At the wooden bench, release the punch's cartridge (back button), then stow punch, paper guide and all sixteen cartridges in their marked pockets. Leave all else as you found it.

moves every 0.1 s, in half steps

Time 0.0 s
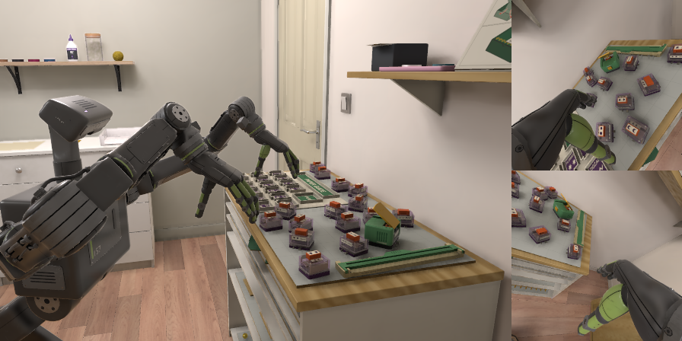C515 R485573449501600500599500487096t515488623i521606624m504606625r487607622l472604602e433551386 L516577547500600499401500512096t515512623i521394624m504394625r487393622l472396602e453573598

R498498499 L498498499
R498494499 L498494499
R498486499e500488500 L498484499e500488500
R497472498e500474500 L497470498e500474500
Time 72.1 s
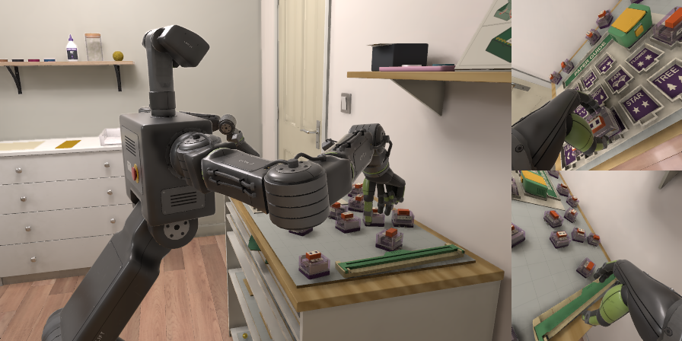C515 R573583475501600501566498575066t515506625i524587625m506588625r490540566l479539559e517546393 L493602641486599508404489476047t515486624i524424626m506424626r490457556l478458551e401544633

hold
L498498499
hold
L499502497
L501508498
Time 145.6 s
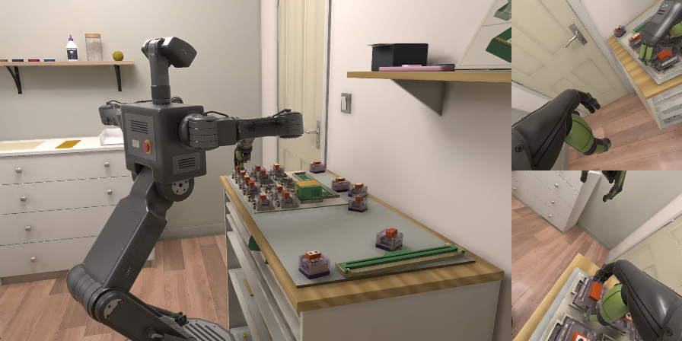C515 R483607682499600500477500597053t515512624i524580625m506579625r490543556l478541551e531547595 L434584726501600500408501461060t515491625i524416625m507416626r490459566l479461559e339545697

R499498497
hold
R499498497t501515498i500493499m500492498
Rt500505500i500498500m500497500
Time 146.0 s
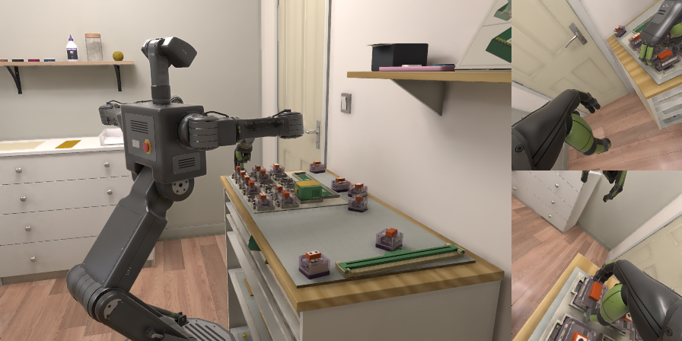C515 R483607682499600500477500597053t515511624i524580625m506579625r490543556l478541551e531547595 L434584727501600500408501461060t515491625i524416625m507416626r490459566l479461559e339545697

R499500497t500499500i500501500m500501500
R499498497t500497500i500503500m500503500
R500494496t500496500i500505500m500505500
R504480498500502500500t500493500i500508500m500509500r500498503l500500503
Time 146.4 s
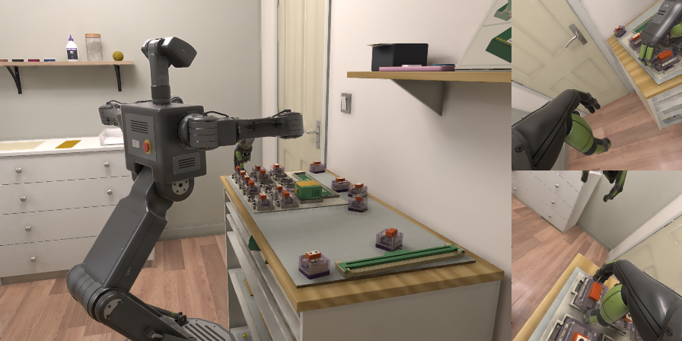C515 R483607681499600500477500597060t515508624i524583625m506583626r490543556l478541551e531547595 L434584726501600500408501461060t515491625i524416625m507416626r490459566l479461559e339545697

R512466500500504500500t500496500i500506500m500506500r500499503l500499503
R534450508500508500500r500498506l501498506
R558444515500514500500r500499503l500499503
R579450520500522500500t500501500l500500503e505470487
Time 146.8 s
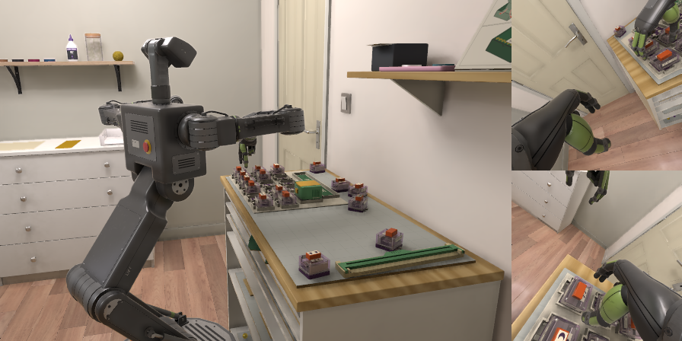C515 R490598683499600500483500598069t515504624i524589625m506589626r490541561l478540556e532543593 L434584726501600500408501461060t515491625i524416625m507416626r490459566l479461559e339545697

R591460522500526500500r500500502l500500502e503476490
R594472524501528498500e502486492
R596480525501530498500r500500502l501500502e499496502
R599488524500532500500r500500502e497500505
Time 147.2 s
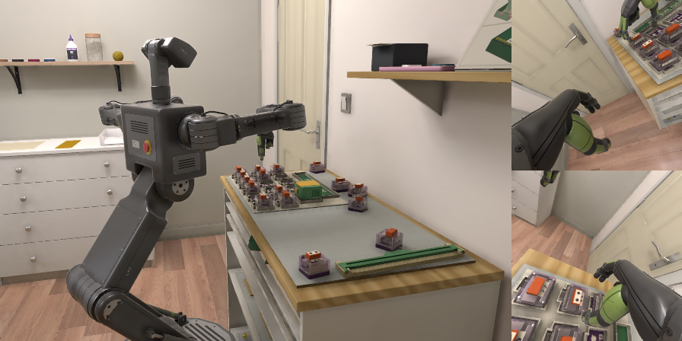C515 R510591689499600501503499600069t515505624i524589625m506589626r490541563l478540558e533539592 L434584726501600500408501461060t515491625i524416625m507416626r490459566l479461559e339545698

R596494525500534500500r500500502e493500512
R594498526501534498500l500499501e489498519
R587496525501536498500r500499501e486500524
R580496521501536498500
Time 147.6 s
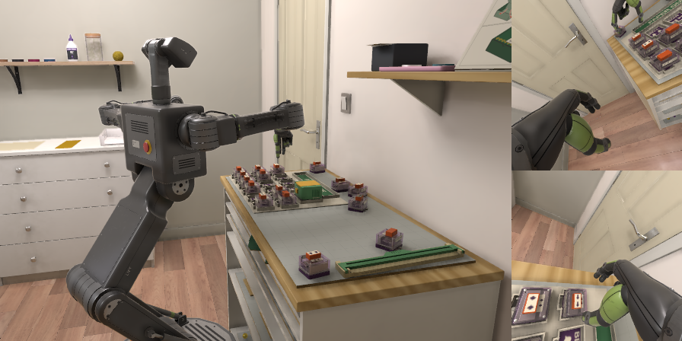C515 R531591695499600501529500596069t515505624i524589625m506589626r490541565l478539560e531539595 L434584726501600500408501461060t515491625i524416625m507416626r490459566l479461559e339545697

R572498518501536498500
R566498517501536498500
R557498517501534498500
R546498512501530498500
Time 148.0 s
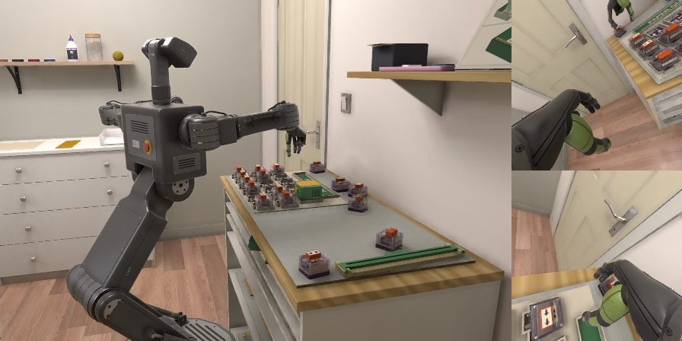C515 R545591699499600501553500585069t515505624i524589625m506589626r490540566l478539560e527540601 L434584726501600500408501461060t515491625i524416625m507416626r490459566l479461559e339545697

R532498509501524498500
R520498505501518498500
R512498502500512500500
hold
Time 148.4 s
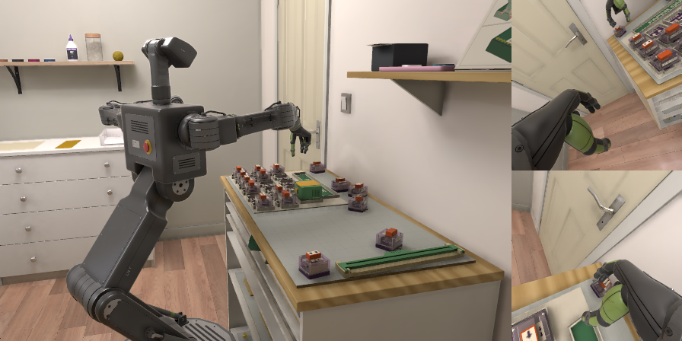C515 R550591701500600501564500577069t515505624i524589625m506589626r490540566l478539560e524541606 L434584726501600500408501461060t515491625i524416625m507416626r490459566l479461559e339545697

hold
R500496496
hold
hold
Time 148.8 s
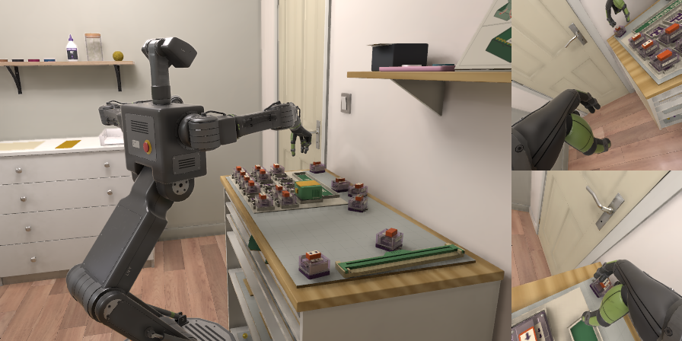C515 R551591701500600501564500577069t515505624i524589625m506589626r490540566l478539560e524541606 L434584726501600500408501461060t515491625i524416625m507416626r490459566l479461559e339545697

hold
B500501497
B500502486
R499498497 B501504471
B502507456
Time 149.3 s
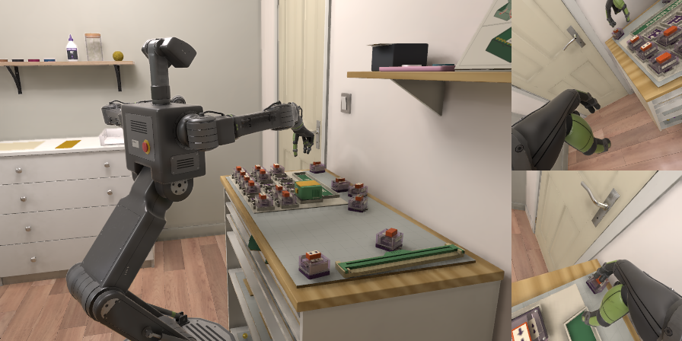C515 R553591698500600501566500575069t515505624i524589625m506589626r490540566l478539560e524541602 L437584726501600500407501463060t515491625i524416625m507416626r490459566l479461559e343545701

B502509445
B502510435
B503511429
B503511427
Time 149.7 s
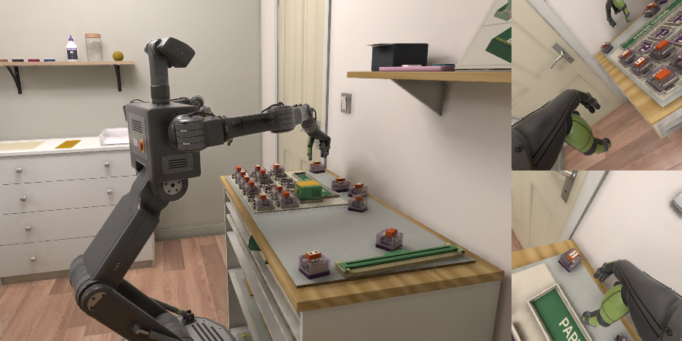C515 R568591677500600501578500562069t515505624i524589625m506589626r490540566l478539560e523541587 L459584725501600500402501480060t515491625i524416625m507416626r490459566l479461559e363545717

B503511427
B503511432
B503510440
B502508449
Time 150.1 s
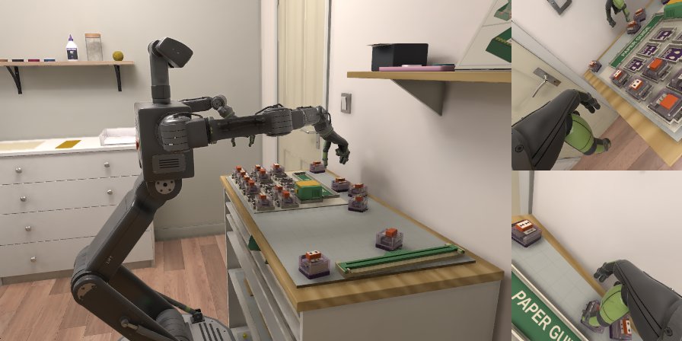C515 R583591645500600501590500543069t515505624i524589625m506589626r490540566l478539560e518541570 L487584717500600500400500503060t515491625i524416625m507416626r490459566l479461559e389545730

B501506462
B501503476
hold
hold
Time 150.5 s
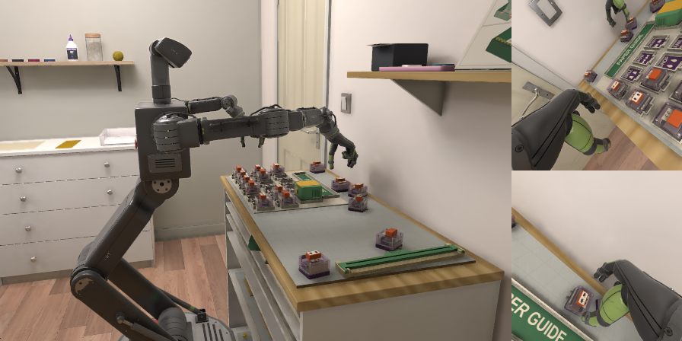C515 R586591633500600501594500535069t515505624i524589625m506589626r490540566l478539560e515541563 L496584712500600500401500511060t515491625i524416625m507416626r490459566l479461559e399545733

hold
hold
hold
hold
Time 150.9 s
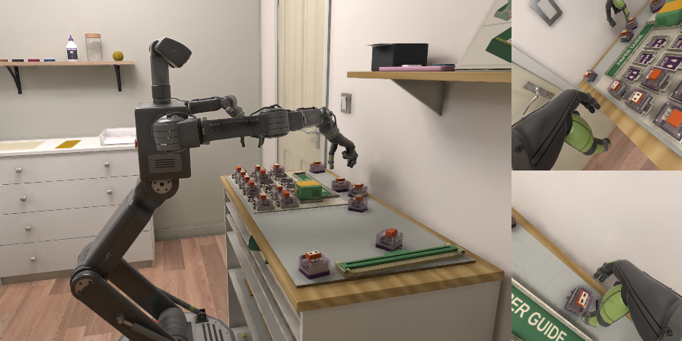C515 R586591634500600501593500536069t515505624i524589625m506589626r490540566l478539560e515541563 L496584712501600500401501511060t515491625i524416625m507416626r490459566l479461559e399545733

hold
R499510495
R497526494
R498546492
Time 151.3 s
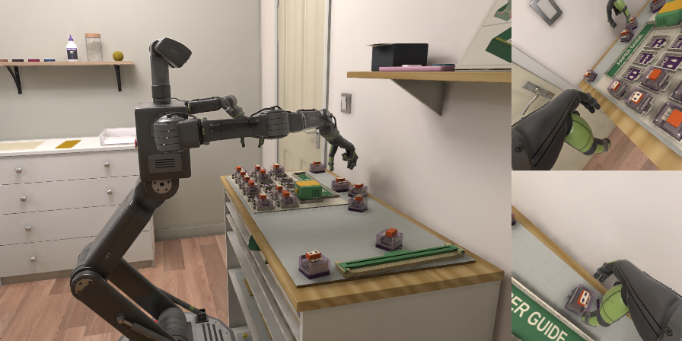C515 R586593633500600501593500536069t515505624i524589625m506589626r490540566l478539560e516542563 L496584712501600500401501511060t515491625i524416625m507416626r490459566l479461559e399545733

R498558492500502500500
R499554495
R498544496
R497530498
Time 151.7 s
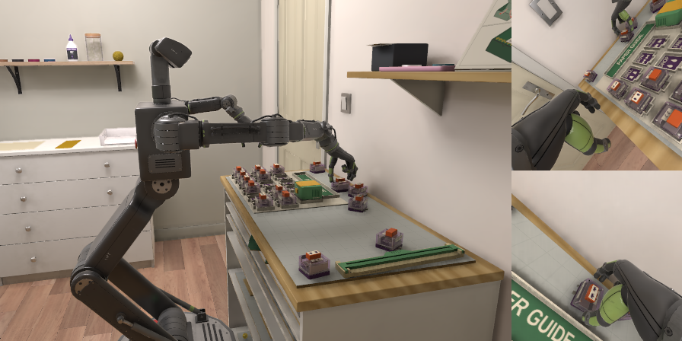C515 R586605632500600501594500535069t515505624i524589625m506589626r490540566l478539560e516548563 L496584712501600500401501511060t515491625i524416625m507416626r490459566l479461559e399545733

R497520498
hold
hold
R499498497
hold
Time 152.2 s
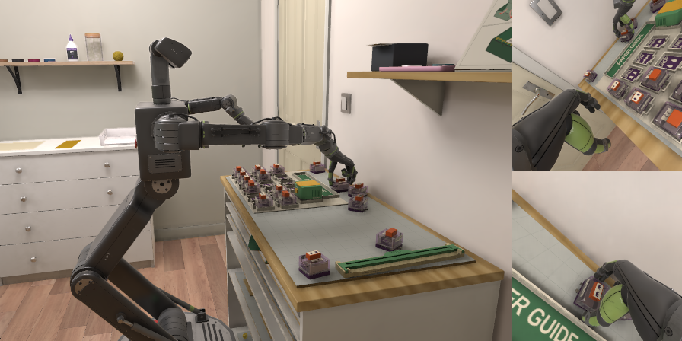C515 R586608632500600501594500535069t515505624i524589625m506589626r490540566l478539560e516550563 L496584712501600500401501511060t515491625i524416625m507416626r490459566l479461559e399545733

Rt500506500i500493500m500494500
R498496496501498498500t500503500i500498500m500498499
Rt501514499i499492500m500493499r500500498l501501498
R499498497500496500500t500504500i500495500m500495500r500500501l501500500
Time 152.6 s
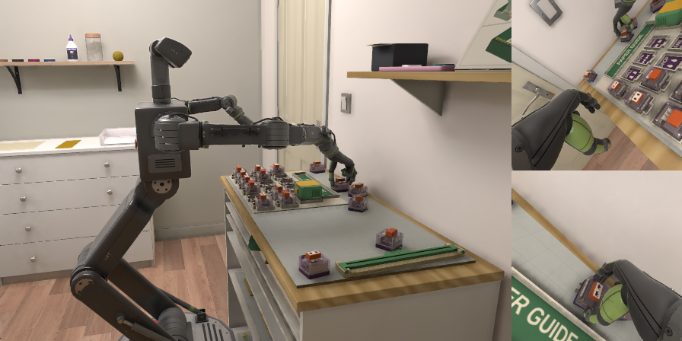C515 R586608632501600501593499536055t515513624i523583625m506583625r490540565l479539559e516550562 L496584712501600500401501511060t515491625i524416625m507416626r490459566l479461559e399545733

R498498499t500499500i500495500r500500501
R497498498500496500500t500509500i500496500m500497500l499500500
Rt502525496i499491499m500492498r500500497l500500498
R499496497500496500500t503538491i499485498m500486496l501500497
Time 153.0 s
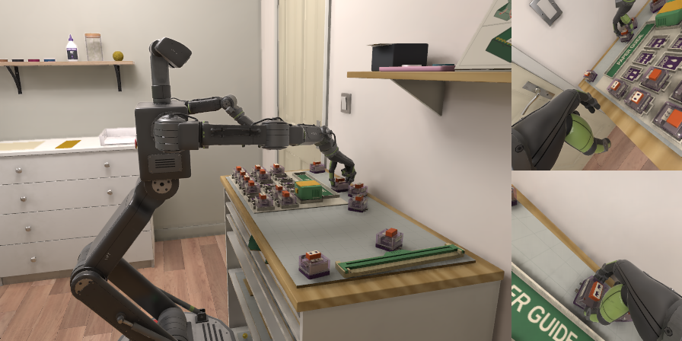C515 R585608632500600501592499538053t515514624i524581625m506582625r490540564l479539558e516550562 L496584712501600500401501511060t515491625i524416625m507416626r490459566l479461559e399545733

R499492497500496500500i499483498m499485496r500500497l501501497
R495478497t503534491i499481497m499483496r500500497
R489458496500496500500t503530493i498483498m499485497r500500497l500500498e502472488
R472438493502490501500t502526494i499485498m500487497r500500497l500500498
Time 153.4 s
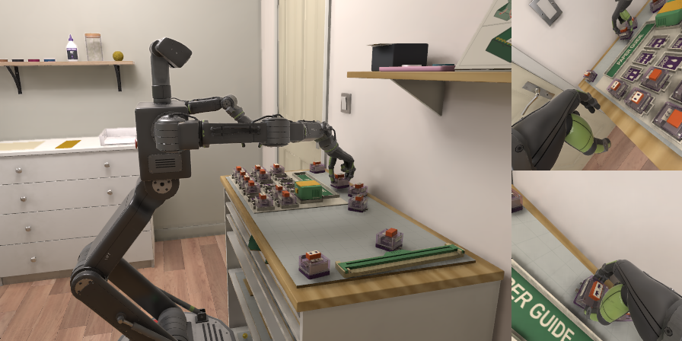C515 R585604632500600501591499541052t515515624i524582625m506582625r490540561l479540556e516547561 L496584712501600500401501511060t515491625i524416625m507416626r490459566l479461559e399545733

R450426490502482501500t502522496i499488499m500489498r500500497l500501498
R427432486501474503500t501519497i499489499m500491498l500501498
R413448483500468504500t501516498i499491499m500492499r500501498l500501498
R410468483501464505500t501515498m500493499l500501498e497480436
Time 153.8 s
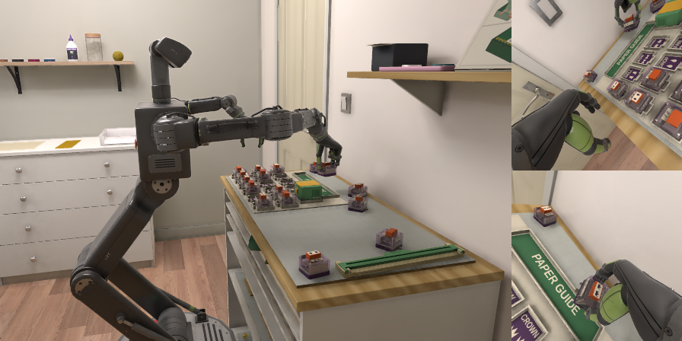C515 R568590630499600501581500559053t515513624i524581625m507582625r490540558l478541553e517540547 L496584712501600500401501511060t515491625i524416625m507416626r490459566l479461559e399545733

R414480485501464505500r500501498l500501498
R419490488500462507500t501519497i499490499m499491498r499501499
R424494491499462506500t502522496i499489499m499490498r499501499
R433498492499462506500t502523496i499488499r500502499
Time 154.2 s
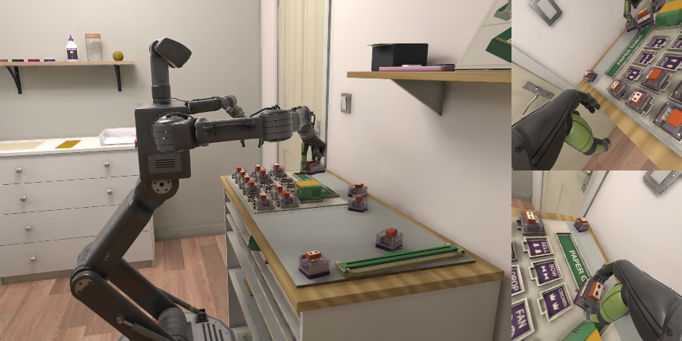C515 R554589628496600500565503576053t515514624i523581625m506581625r490541556l478542551e516539537 L496584712501600500401501511060t515491625i524416625m507416626r490459566l479461559e399546733

R439496493500462504500m500489498
R450498495500462504500
R455498497499462506500e499504497
R464498498499464506500
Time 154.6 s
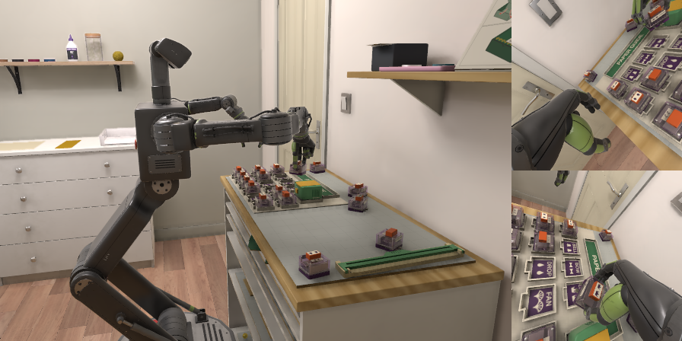C515 R541589627492600497538505593053t515514624i523581625m506581625r490543556l478542551e515541533 L496584712501600500401501511060t515491625i524416625m507416626r490459566l479461559e399546733

R469496501500464504500
R476498502498462503500
R484500504498462503500
R490502506497462505500
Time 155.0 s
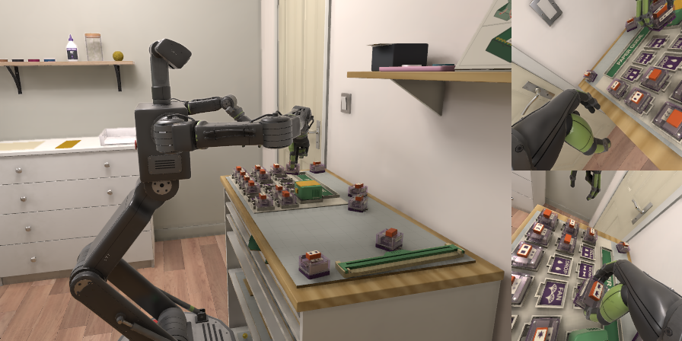C515 R537589628491599494514507599053t515514624i523581625m506581625r490543556l478542551e516543536 L496584712501600500401501511060t515491625i524416625m507416626r490459566l479461559e399546733

R498504508497462505500
R506512510496464502500
R510524510497464501500
R511536509497470501500
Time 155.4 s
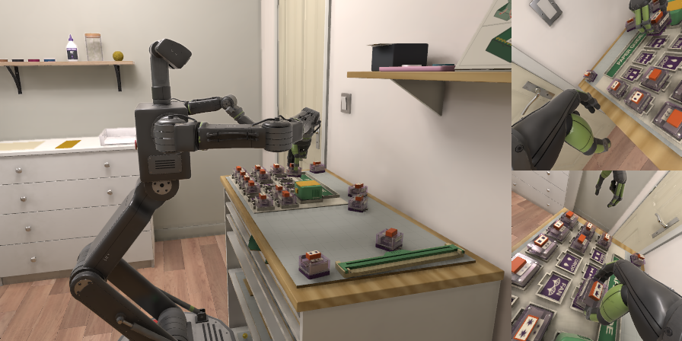C515 R539593631491599488484510598053t515514624i523581625m506581625r490543556l478542551e517548545 L496584712501600500401501511060t515491625i524416625m507416626r490459566l479461559e399546733

R510544506499478502500e500518537
R506538501499488502500e499514525
R503526499500494500500
R499516497
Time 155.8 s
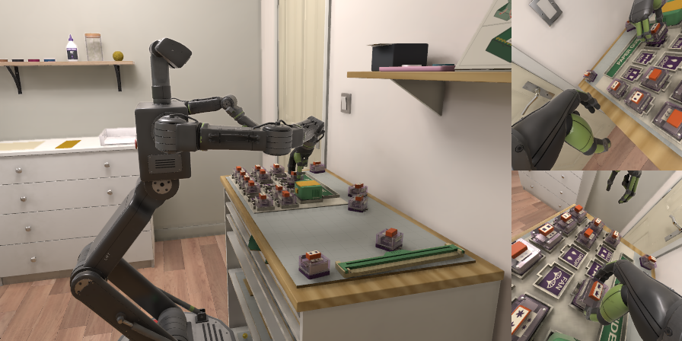C515 R540601631491599487475511596053t515514624i523581625m506581625r490543556l478542551e517552550 L496584712501600500401501511060t515491625i524416625m507416626r490459566l479461559e399546733

hold
hold
hold
R499504497
R501512498
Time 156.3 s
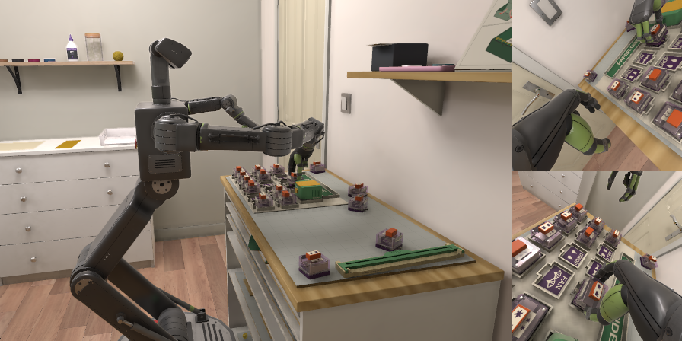C515 R541602631492599487476511596053t515514624i523581625m506581625r490543556l478542551e517552550 L496584712501600500401501511060t515491625i524416625m507416626r490459566l479461559e399546733

R502512501501500498500
R502506504
R500504500505500496500
R494506494510502494500
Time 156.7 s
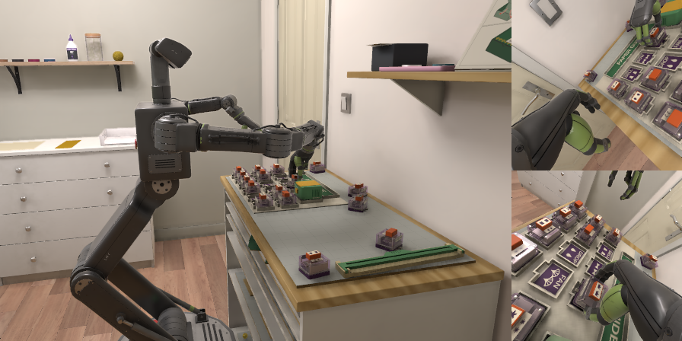C515 R541604632494599489476509597053t516514624i523581625m506581625r490543556l478542551e517554550 L496584712501600500401501511060t515491625i524416625m507416626r490459566l479461559e399546733

R493510489518502489500t500522496m500490498r499500500
R492510486521500487500
R494504490514500492500
R499500495506500497500
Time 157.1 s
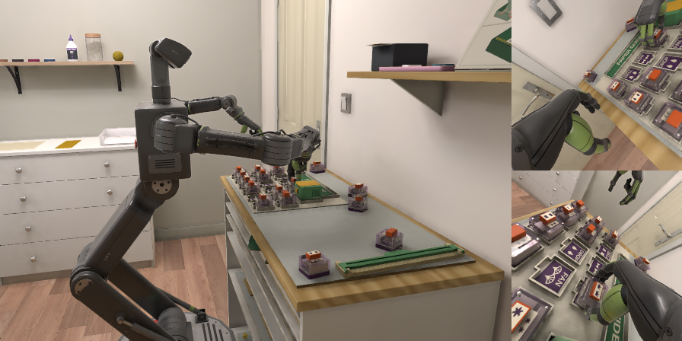C515 R540606631501600500477500597053t515514624i523581625m506581625r490543556l478542551e516557541 L496584712501600500401501511060t515491625i524416625m507416626r490459566l479461559e399546733

R498498499
hold
Rt501516498i500491499m500492498 Lt500505500i500496500m499495500
R498498496t500506500i500497500m500497500
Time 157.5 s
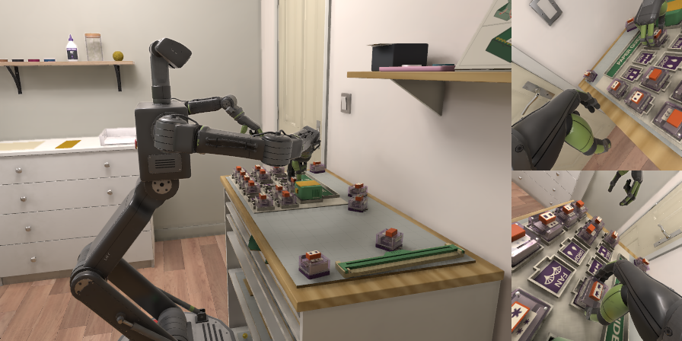C515 R540607631501600501477499597053t515513624i524581625m507581625r490543556l478542551e516558541 L496584712501600500401501511065t515493625i524413626m506413626r490459566l479461559e399546733

Rt500499500i500501500m500501500
Rt500497500i500503500m500503500
R499494497t500496500i500505500m500505500 L501498498
R499480497t500494500i500506500m500506500r500498504l500499504 L514498496500496500500
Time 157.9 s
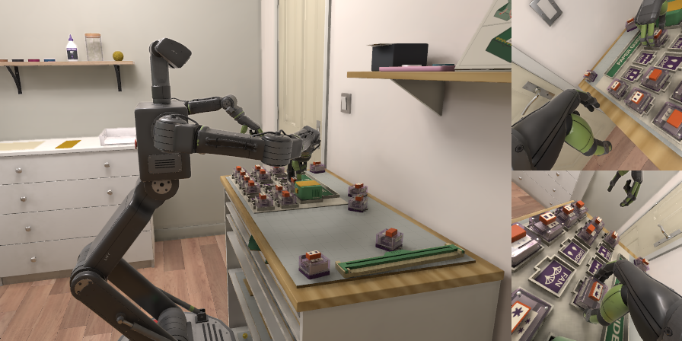C515 R540606631501600501477499597061t514509625i524585626m507586625r490543556l478542551e516558540 L496584712501600500401501510069t515495625i524412625m506411626r490459566l479461559e399546733

R500460493500504500500i500503500m500503500r500499504l500499503 L531498495500492500500
R499436478500512500500t500498500r500500505l501498506 L561496494500486500500
R499420462500518500500r500499505l501499503e496452454 L585496493500482500500
R500424444500526500500r500499505l500500503 L600496490500478500500
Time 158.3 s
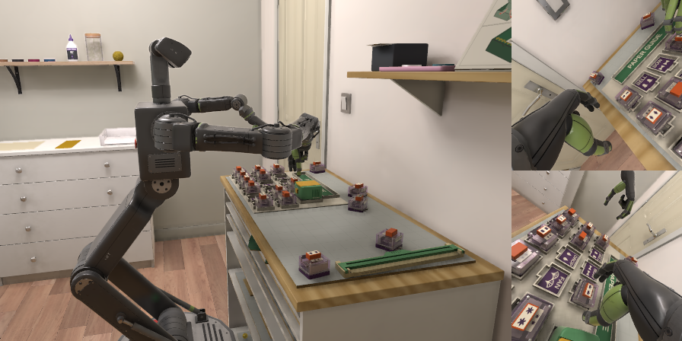C515 R540592626501600501486499599067t514506625i524588626m507588625r490541563l478540557e516551535 L511584712500600499400500499069t515495625i524412625m506411626r490459566l479461559e412542734

R499440433500534500500r500499503l500500502 L605498489503476499500
R496460426500538500500r500500502 L607500490503476499500
R495470424500538500500 L608496493501476498500
R497480420500536500500l501500501 L605496493501476498500e605486466
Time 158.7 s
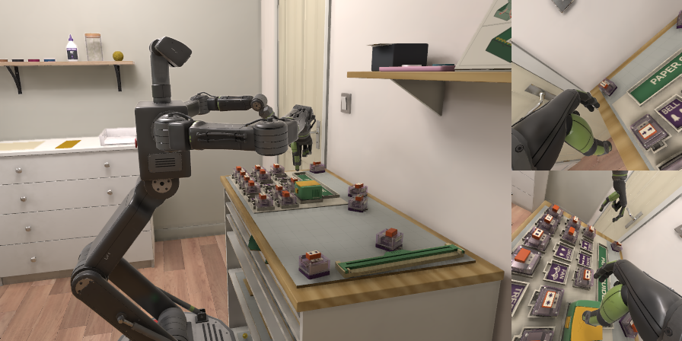C515 R540585612501600501510499599067t514506625i524588626m507588625r490541565l478539559e511545518 L531584710500600500401500484069t515495625i524412625m506411626r490459566l479461559e435539731

R498486418500538500500e463484424 L608498493501476498500e606484455
R499492414499538502500e459486426 L608500493501476498500e607492446
R496496410499538502500e455492430 L608508493501476498500e605502438
R498498407500538500500e447498428 L604520491501476498500e604506428
